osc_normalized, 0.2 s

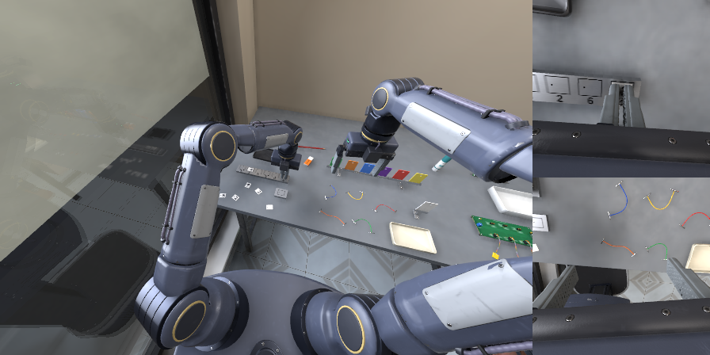R 427 -221 1021, 0 0 -100, 0 -100 0, 110. L 553 -22 823, 0 0 -100, -19 -98 0, 5. Camera 48 7 1429, 62 6 -78, 10 -100 0

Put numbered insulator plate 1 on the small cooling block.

[0.000, 0.000, 0.000, 0.000, 0.000, 0.000, -1.00, 0.012, 0.001, -0.003, 0.002, 0.000, -0.095, 0.87]
